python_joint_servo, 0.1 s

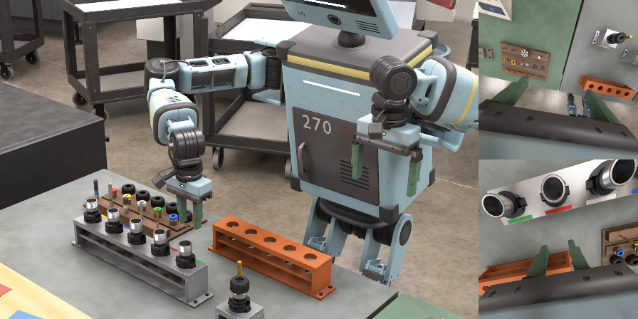R joints 103 33 -103 96 91 -78 62, 473 -157 138, -1 0 -100, 0 -100 0, 39. L joints 130 55 -96 90 -73 108 -143, 457 356 401, 0 0 -100, 0 -100 0, 110. Torso joints 504. Base. Camera 1644 998 1021, -70 -59 -40, -65 76 0
right.servo_j([1.803, 0.579, -1.804, 1.677, 1.595, -1.361, 1.087])
right.gripper.move(0.039)
left.servo_j([2.271, 0.957, -1.680, 1.566, -1.272, 1.877, -2.502])
left.gripper.move(0.110)
torso.move(0.504)
base.move(0.000, 0.000, 0.000)

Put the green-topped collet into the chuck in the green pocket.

right.servo_j([1.813, 0.731, -1.823, 1.803, 1.574, -1.358, 1.064])
left.servo_j([2.272, 0.957, -1.680, 1.567, -1.273, 1.878, -2.501])
